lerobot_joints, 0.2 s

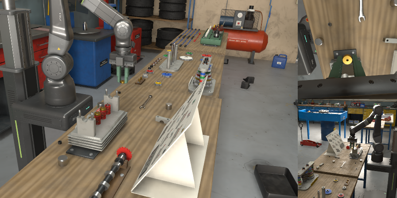R joints -17 11 113 0 56 106, 371 26 991, 0 1 -100, 100 1 0, 23. Torso joints 445. Base. Camera 797 -1052 1400, -25 88 -40, 96 29 5
{"j1.pos": -16.5, "j2.pos": 11.1, "j3.pos": 112.8, "j4.pos": 0.5, "j5.pos": 55.8, "j6.pos": 105.9, "grip.pos": 21, "t1.pos": 445.2, "forward.pos": 0.0, "left.pos": 0.0, "turn_left.pos": 0.0}

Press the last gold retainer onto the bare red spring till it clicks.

{"j1.pos": -6.8, "j2.pos": 8.6, "j3.pos": 112.0, "j4.pos": -0.1, "j5.pos": 59.3, "j6.pos": 96.4, "grip.pos": 0, "t1.pos": 445.2, "forward.pos": 0.0, "left.pos": 0.1, "turn_left.pos": 0.0}
